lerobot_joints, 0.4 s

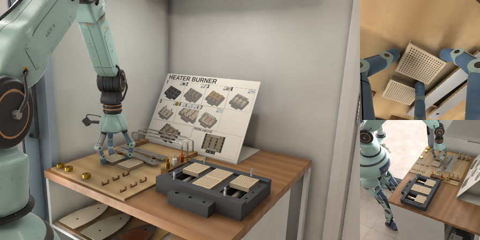R joints -25 37 100 -5 36 29, 450 223 26, 0 0 -100, 100 0 0, 70, tips 0 -44 147, 37 21 147, -37 21 147. Torso joints 291. Base. Camera -246 -577 405, 77 59 -24, 61 -79 2
{"j1.pos": -25.4, "j2.pos": 37.5, "j3.pos": 100.1, "j4.pos": -4.9, "j5.pos": 36.3, "j6.pos": 29.0, "grip.pos": 49, "thumb_x.pos": 0.0, "thumb_y.pos": -43.7, "thumb_z.pos": 146.9, "index_x.pos": 36.9, "index_y.pos": 21.3, "index_z.pos": 146.7, "middle_x.pos": -37.3, "middle_y.pos": 21.3, "middle_z.pos": 146.6, "t1.pos": 291.4, "forward.pos": 0.0, "left.pos": 0.0, "turn_left.pos": 0.0}

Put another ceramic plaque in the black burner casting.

{"j1.pos": -25.4, "j2.pos": 37.4, "j3.pos": 100.1, "j4.pos": -4.9, "j5.pos": 36.2, "j6.pos": 29.0, "grip.pos": 33, "thumb_x.pos": 0.0, "thumb_y.pos": -35.5, "thumb_z.pos": 146.4, "index_x.pos": 30.1, "index_y.pos": 17.5, "index_z.pos": 146.4, "middle_x.pos": -31.0, "middle_y.pos": 18.0, "middle_z.pos": 146.2, "t1.pos": 291.4, "forward.pos": 0.1, "left.pos": 0.0, "turn_left.pos": 0.0}
